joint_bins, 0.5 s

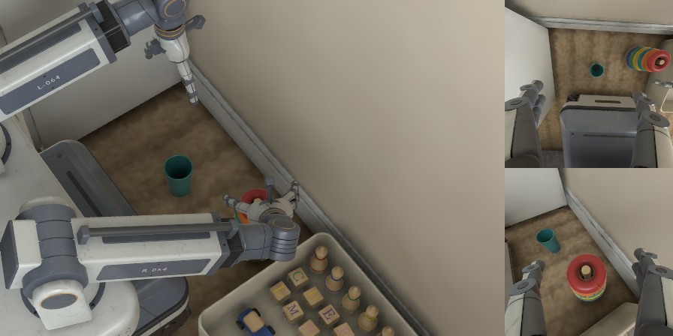R joints 22 68 17 52 -71 -14, 513 -158 240, 36 66 -66, 89 -47 1, 126, tips 0 -75 146, 12 74 147, -12 74 147. L joints -8 101 16 0 -101 98, 475 112 407, 0 0 -100, 0 -100 0, 126, tips 0 75 145, 12 -74 147, -12 -74 147. Torso joints 58. Camera -60 -788 1841, 32 38 -87, 80 -60 4

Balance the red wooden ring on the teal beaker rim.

128 114 136 132 136 117 219 128 138 128 128 118 128 128 118 128 128 128 128 128 128 128 255 128 128 128 128 128 128 128 128 128 128
